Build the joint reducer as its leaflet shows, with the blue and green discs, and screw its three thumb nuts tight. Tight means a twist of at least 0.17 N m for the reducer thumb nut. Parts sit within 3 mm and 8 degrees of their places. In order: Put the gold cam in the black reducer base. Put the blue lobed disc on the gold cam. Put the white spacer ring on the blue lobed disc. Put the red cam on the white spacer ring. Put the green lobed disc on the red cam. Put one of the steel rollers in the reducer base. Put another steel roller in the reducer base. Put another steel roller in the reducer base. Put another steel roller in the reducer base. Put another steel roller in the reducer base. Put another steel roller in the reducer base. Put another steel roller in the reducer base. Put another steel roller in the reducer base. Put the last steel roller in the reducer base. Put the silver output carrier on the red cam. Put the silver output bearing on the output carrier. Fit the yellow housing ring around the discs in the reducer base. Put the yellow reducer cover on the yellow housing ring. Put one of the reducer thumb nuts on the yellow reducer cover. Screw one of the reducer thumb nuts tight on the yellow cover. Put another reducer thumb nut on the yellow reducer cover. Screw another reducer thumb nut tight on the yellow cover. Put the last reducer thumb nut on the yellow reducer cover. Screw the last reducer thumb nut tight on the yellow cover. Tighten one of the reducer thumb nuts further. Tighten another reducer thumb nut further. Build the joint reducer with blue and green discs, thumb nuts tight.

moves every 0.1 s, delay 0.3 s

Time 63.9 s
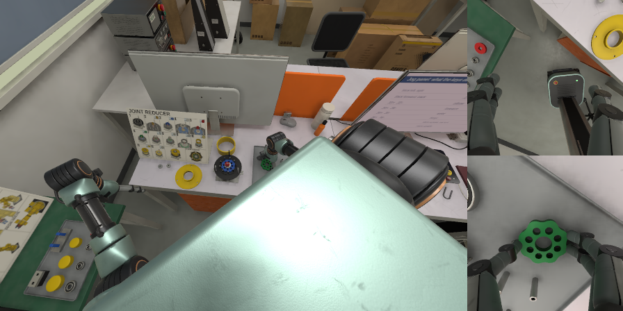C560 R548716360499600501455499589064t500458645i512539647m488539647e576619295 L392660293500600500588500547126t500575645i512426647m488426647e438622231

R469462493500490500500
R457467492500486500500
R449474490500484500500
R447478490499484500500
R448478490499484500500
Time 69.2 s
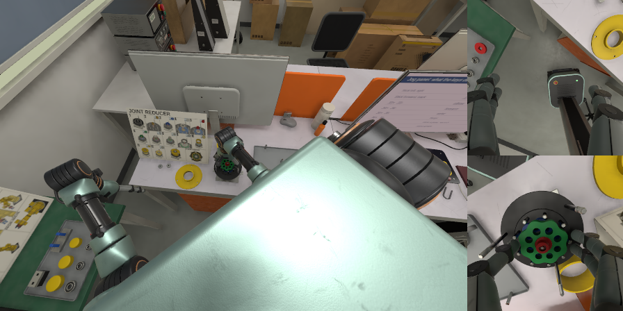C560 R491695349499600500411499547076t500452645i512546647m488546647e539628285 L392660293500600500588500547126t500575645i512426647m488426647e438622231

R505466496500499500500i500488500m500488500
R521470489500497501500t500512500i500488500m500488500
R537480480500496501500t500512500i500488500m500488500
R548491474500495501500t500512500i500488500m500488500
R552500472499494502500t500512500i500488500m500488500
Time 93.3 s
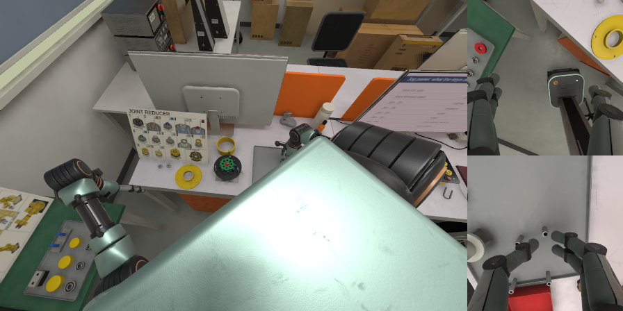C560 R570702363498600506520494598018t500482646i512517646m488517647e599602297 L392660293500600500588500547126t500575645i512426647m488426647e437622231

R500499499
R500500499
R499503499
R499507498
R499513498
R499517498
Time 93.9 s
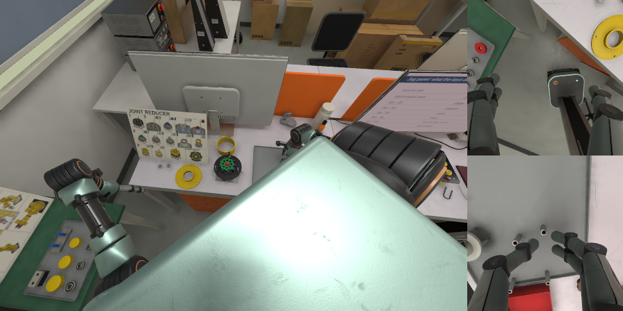C560 R571703363498600507520494598018t500482646i512517646m488517647e599602297 L392660293500600500588500547126t500575645i512426647m488426647e437622231

R499514499
R500508499
R500503499
hold
hold
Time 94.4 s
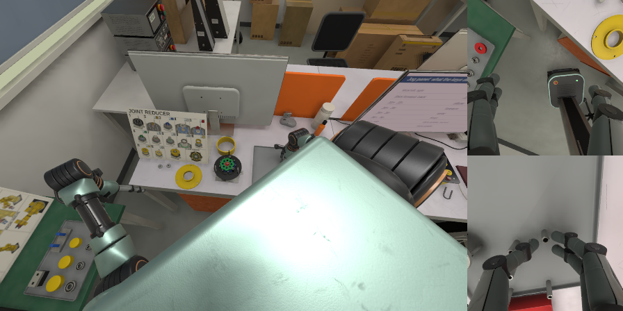C560 R571710363498600506520494598018t500482646i512517646m488517647e593607296 L392660293500600500588500547126t500575645i512426647m488426647e437622231

Rt500505500i500496500m500496500
R500499498m500495500
Rt500505500i500495500m500495500
R500499499t500505500i500495500m500495500
Rt500505500i500495500m500495500
Rt500503500i500499500m500495500
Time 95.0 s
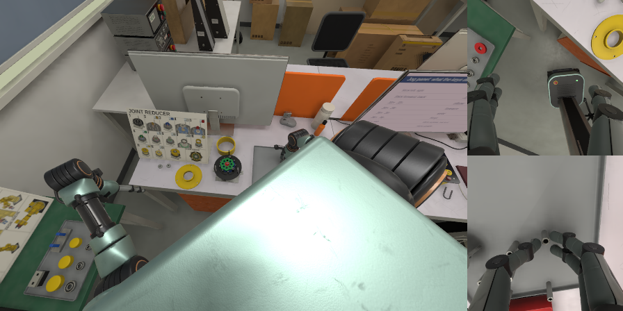C560 R571711363498600507520494598011t500486646i512514646m488514647e592608296 L392660293500600500588500547126t500575645i512426647m488426647e437622231

Rt500500499m500495500
Rt500502499i500498499m500499500
Rt500506498i500495498m500498499
Rt500508497i500494498m500498498
hold
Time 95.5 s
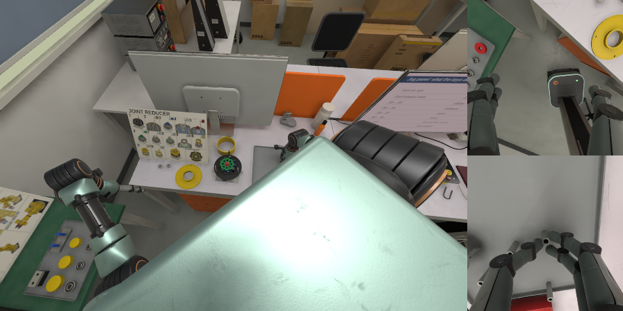C560 R571711363498600507520494598004t500489646i512512647m488507647e592608296 L392660293500600500588500547126t500575645i512426647m488426647e437622231

Rt500505498i500493498
hold
hold
hold
hold
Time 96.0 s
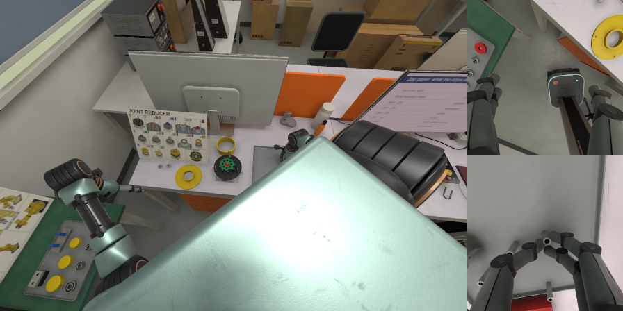C560 R571711363498600507520494598000t500491645i512512647m488505645e592608296 L392660293500600500588500547126t500575645i512426647m488426647e437622231

hold
R500498498
hold
hold
hold
R499492499
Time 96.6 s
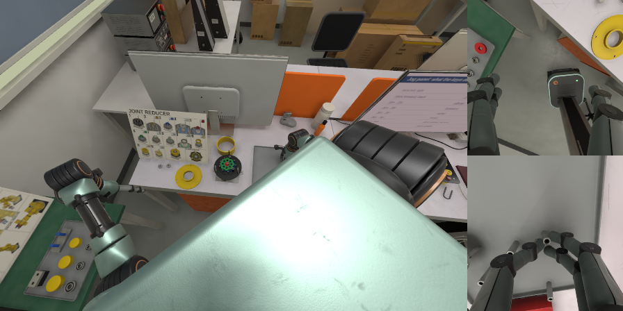C560 R571711363498600507520494598000t500491645i512512647m488505645e593608296 L392660293500600500588500547126t500575645i512426647m488426647e437622231

R497484499
R492472497
R484463495500503500500
R470464493500515499500
R455470490501527499500
R445477488501533499500t500504499i500492497
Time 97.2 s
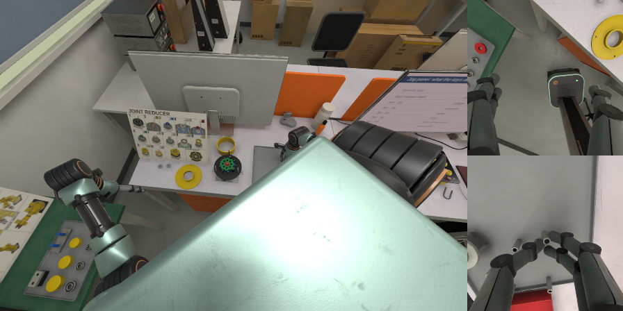C560 R569704363498600507520494598000t500491645i512512647m488505645e597604296 L392660293500600500588500547126t500575645i512426647m488426647e437622231

R441484488501533499500
R440488488502532500500
R439489487502532500500
R440489487501531499500
R438488487501532499500
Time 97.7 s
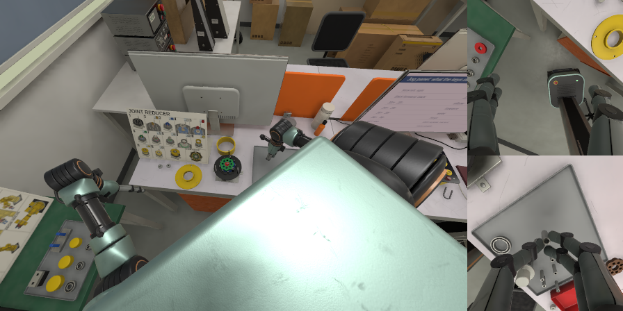C560 R545690358504600508561492579000t500491646i512512647m488505645e591610293 L392660293500600500588500547126t500575645i512426647m488426647e437622231

R437488487501532499500
R439489487501531499500
R440490487502530499500
R442492487502528499500
R449498489501527499500
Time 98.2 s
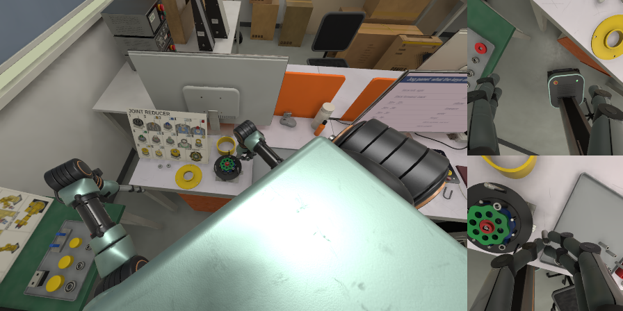C560 R512684351509599506595489530000t500491646i512512647m488505645e555627285 L392660293500600500588500547126t500575645i512426647m488426647e438622231

R458505491501525500500
R475511495501516500500
R489512497
R498508498
hold
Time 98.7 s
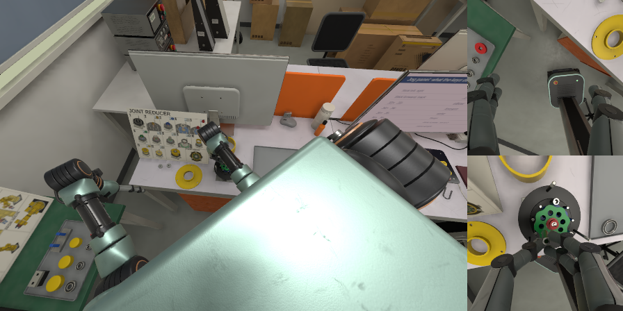C560 R483683346513599503597487478000t500491646i512512647m488505645e525626281 L392661293500600500588500547126t500575645i512426647m488426647e438622231

R501500499
hold
hold
R501500500
R501501500
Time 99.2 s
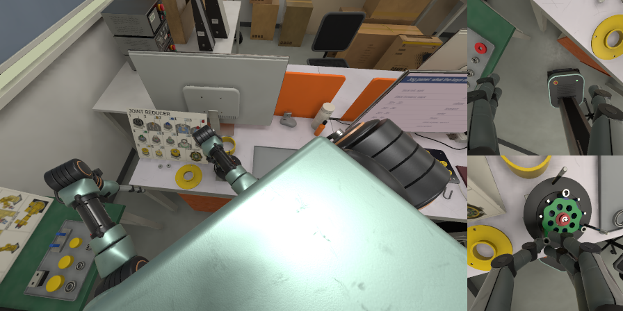C560 R480686345514599502595488473000t500491646i512512647m488505645e522625281 L392660293500600500588500547126t500575645i512426647m488426647e438622231

R501502499
hold
R501501499
R501500500
R502501500
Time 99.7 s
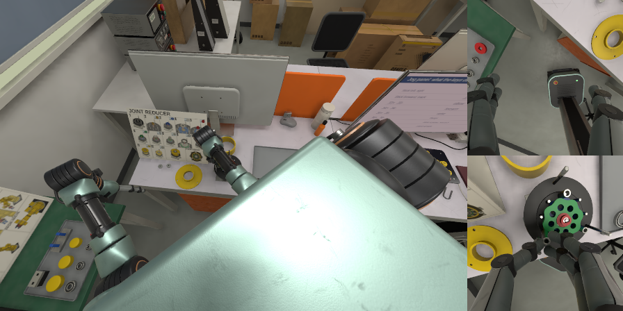C560 R480687345514599502595488473000t500491646i512512647m488505645e522625282 L392660293500600500588500547126t500575645i512426647m488426647e438622231

R501501500
R501503499
R501503499
R502504499
R502504499
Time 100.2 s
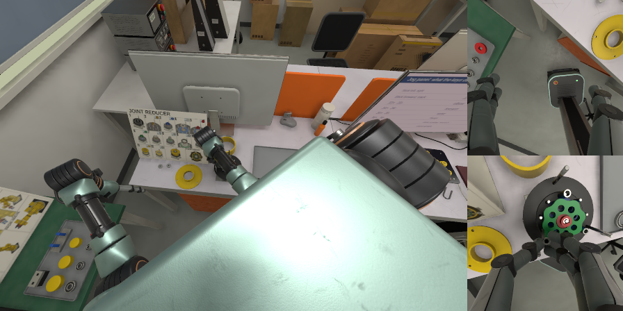C560 R480688345514599502595488473000t500491646i512512647m488505645e522625282 L392660293500600500588500547126t500575645i512426647m488426647e438622231

R501499499
hold
hold
hold
hold
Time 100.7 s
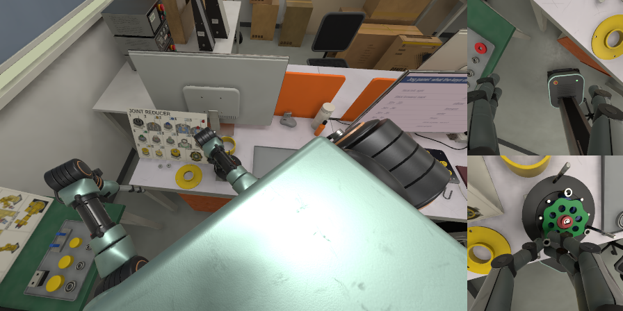C560 R480689345514599502595488473000t500491646i512511647m488505645e523625282 L392661293500600500588500547126t500575645i512426647m488426647e438622231

hold
R501496499
R501493499
R501495499
hold
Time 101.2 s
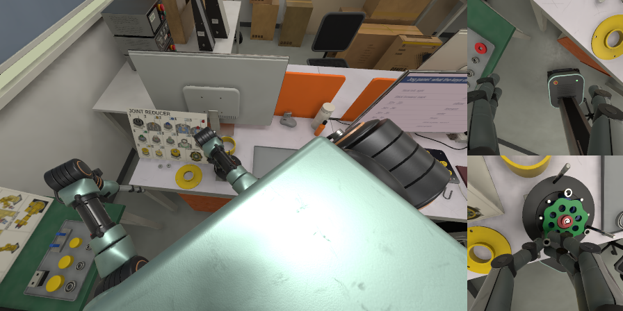C560 R480689345514599502595488473000t500491646i512511647m488505645e523625282 L392660293500600500588500547126t500575645i512426647m488426647e438622231

hold
hold
R501499500
hold
R501499500
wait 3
R500500498500500502500
R499501497500500503500
R499502498
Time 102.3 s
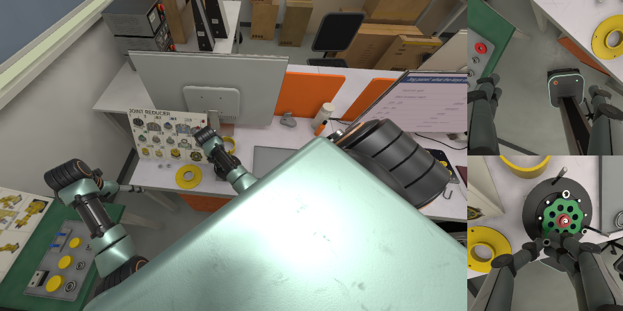C560 R481688345514599502595488473000t500491646i512511647m488505645e523625282 L392660293500600500588500547126t500575645i512426647m488426647e438622231

R500501499500500501500
R501500500
R502500500
R502501500
R502502499
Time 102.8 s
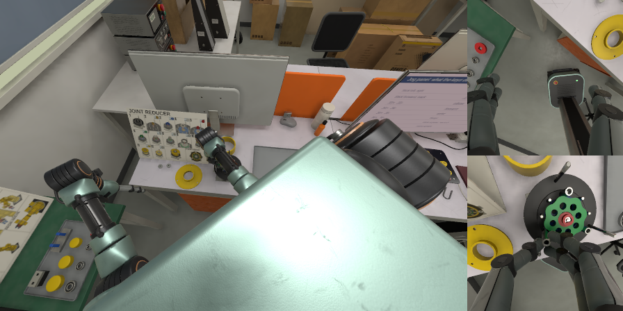C560 R480689345511599502596490473000t500491646i512511647m488505645e524626281 L392660293500600500588500547126t500575645i512426647m488426647e438622231

R501499499
hold
hold
hold
hold
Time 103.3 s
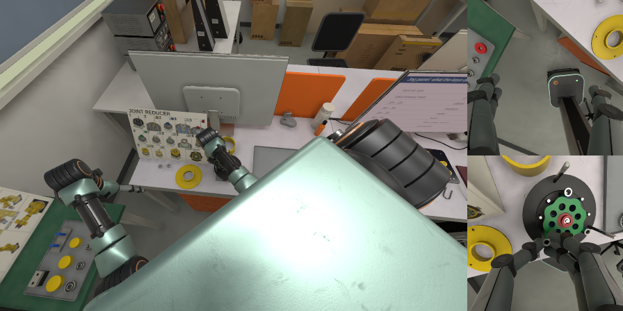C560 R480689345511599502596490473000t500491646i512512647m488505645e524626281 L392660293500600500588500547126t500575645i512426647m488426647e438622231

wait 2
R501500499
R501503499
R502505499
R501504500
R501504500
R500504499
R500503499
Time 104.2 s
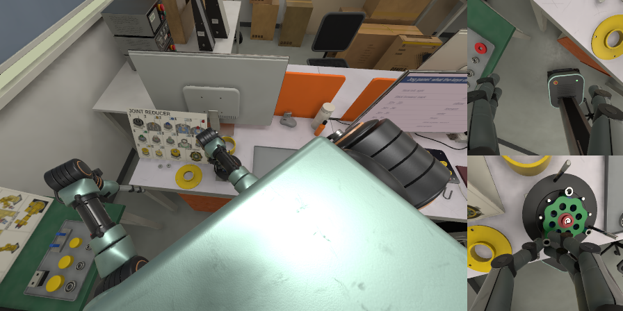C560 R481690345511599502596490473000t500491646i512512647m488505645e524626282 L392660293500600500588500547126t500575645i512426647m488426647e438622231

hold
hold
R502499499
Rt500503498i500495498
R502499499t500501499i500498499
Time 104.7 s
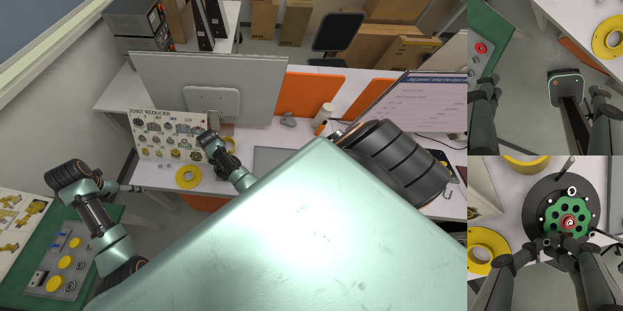C560 R480692345511599502596490473000t500491646i512512647m488505645e524626282 L392660293500600500588500547126t500575645i512426647m488426647e438622231

Rt500499500i500501500m500501500
Rt500498500i500502500m500503500
Rt500497500i500503500m500504500
Rt500496500i500504500m500505500
Rt500495500i500504500m500506501
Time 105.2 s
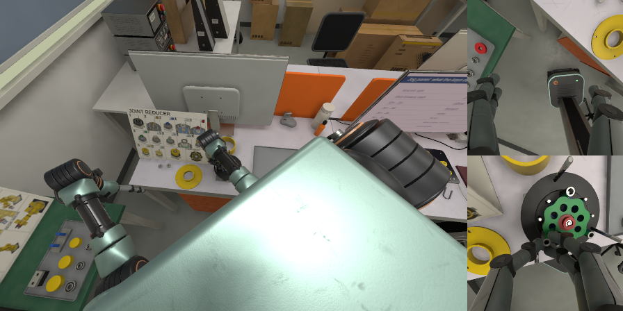C560 R481692345511599502596490473002t500490646i512512647m488505645e525626282 L392660293500600500588500547126t500575645i512426647m488426647e438622231

Ri500501500m500506502
hold
Rm500503501
Ri500499499
hold
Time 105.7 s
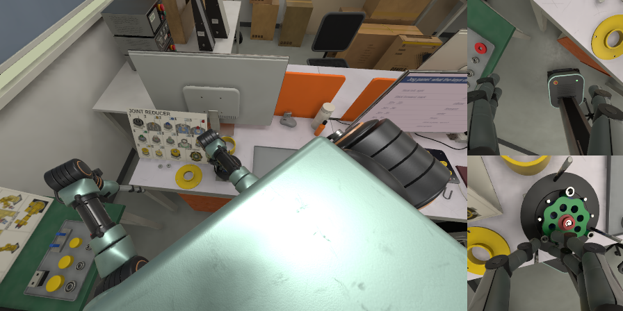C560 R481692345511599502596490473014t500484646i512517647m488512646e525626282 L392660293500600500588500547126t500575645i512426647m488426647e438622231

Rm500501500
R500498500
R501497500
R501492499
R503486499t500499499i500502500m500502500
R509476499
R519470500500496500500t500499500
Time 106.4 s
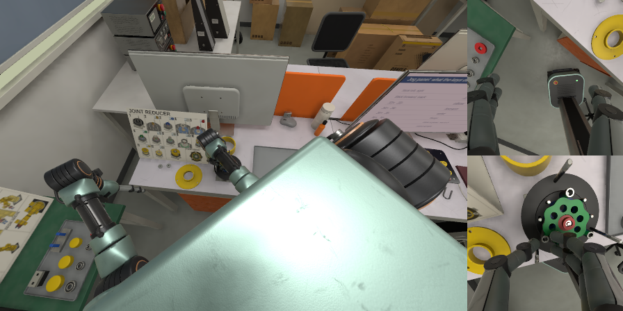C560 R481692345511599502596490473015t500483646i512515646m488515647e525626282 L392660293500600500588500547126t500575645i512426647m488426647e438622231

R534478500499482500500
R549491501499469500500
R556505502499465500500
R561513502499465500500
R560516502499468500500
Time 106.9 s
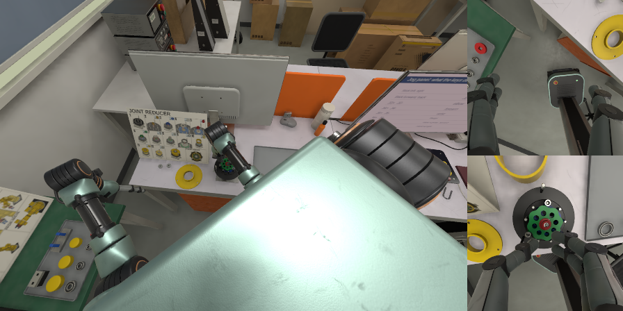C560 R492680345510599504599491490018t500482646i512517646m488517647e532627280 L392661293500600500588500547126t500575645i512426647m488426647e438622231

R559516502499468500500
R559516502499467501500
R558516501499468501500
R559516501499468500500
R559516502499467500500
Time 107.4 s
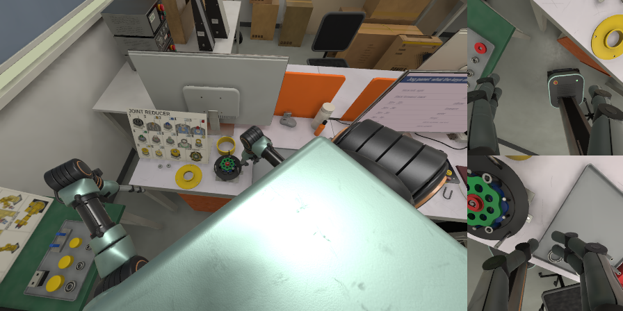C560 R527689347505600507582492557018t500482646i512517646m488517647e575622283 L392660293500600500588500547126t500575645i512426647m488426647e438622231

R559516502500467501500
R557515502500469501500
R551513501499472500500
R542510501500476500500
R530507500500483500500
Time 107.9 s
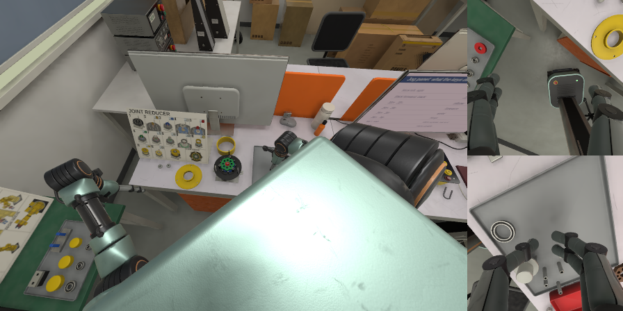C560 R555698348500600507540493591018t500482646i512517646m488517647e598606288 L392660293500600500588500547126t500575645i512426647m488426647e437622231

R519504499500489500500
R508501499
hold
hold
hold
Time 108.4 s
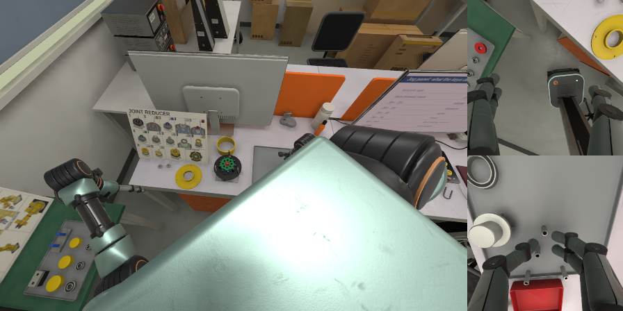C560 R573702349497600506507494600018t500482646i512517646m488517647e606595292 L392660293500600500588500547126t500575645i512426647m488426647e437622231

hold
hold
R499499498
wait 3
R500503499
R500508499500499500500
R500513499
R499516500
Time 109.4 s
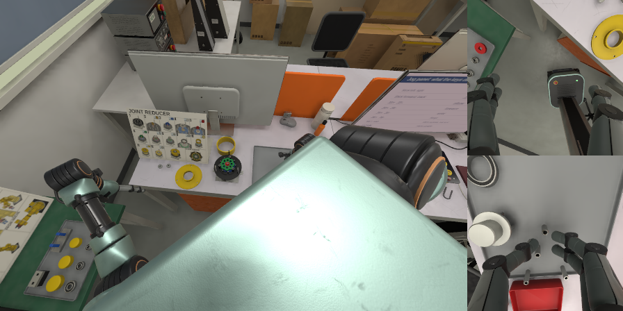C560 R573703349498600506507494600018t500482646i512517646m488517647e607595292 L392660293500600500588500547126t500575645i512426647m488426647e437622231

R499513499
R499508499
R500503499
hold
R500499498
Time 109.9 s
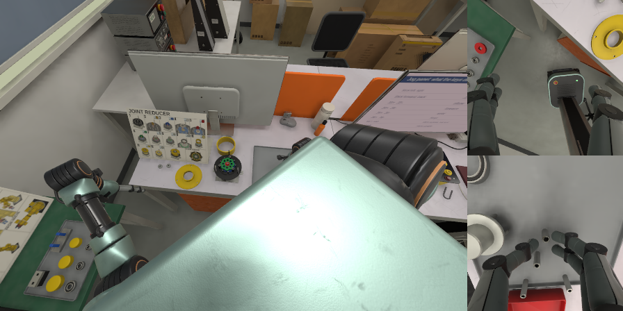C560 R572710349497600506507494600018t500482646i512517646m488517647e601602289 L392660293500600500588500547126t500575645i512426647m488426647e437622231

Rt500505500i500496500m500496500
Rt500506500m500495500
R500499499t500506500i500496500m500495500
Rt500506500i500496500m500495500
Rt500506500i500496500m500495500
R500499499t500506500i500498500m500495500
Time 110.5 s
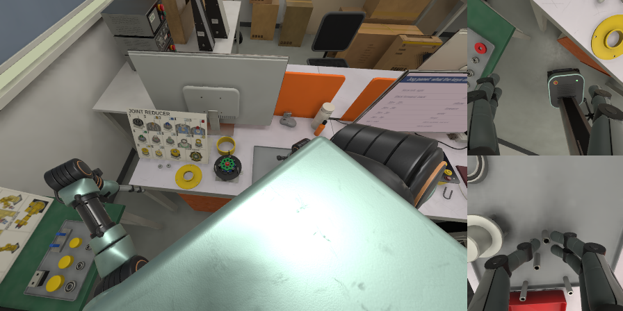C560 R572711349498600506507494600012t500485646i512515646m488515647e600603289 L392660293500600500588500547126t500575645i512426647m488426647e437622231

Rt500500499i500501500m500494500
Rt500503498i500497499m500499499
Rt500506497i500494498m500498498
Ri500493498m500498499
Rm500498499
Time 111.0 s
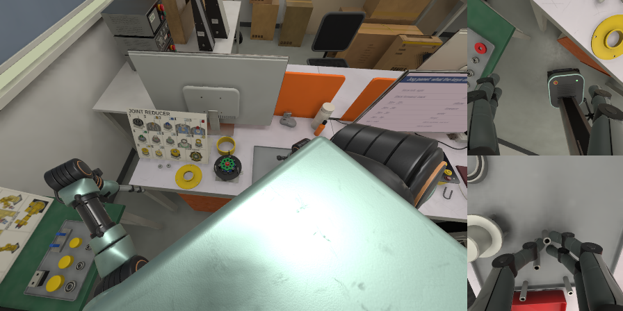C560 R572711349497600506507494600003t500491646i512514647m488508647e600603289 L392660293500600500588500547126t500575645i512426647m488426647e437622231

hold
Ri500493497
hold
hold
R494497499
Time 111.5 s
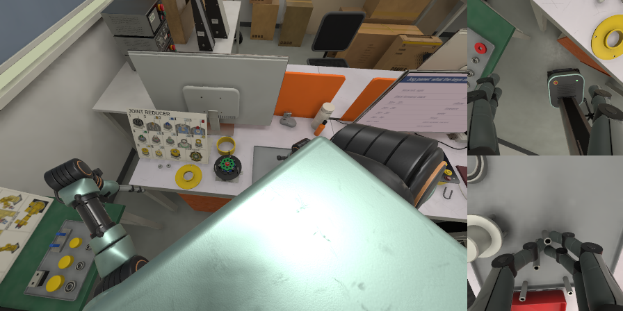C560 R572711349498600506507494600000t500493645i512514647m488505645e600603289 L392660293500600500588500547126t500575645i512426647m488426647e437622231

R487494500
R476489501501499500500
R465484501501498500500
R455480502502497500500
R448478502502497500500
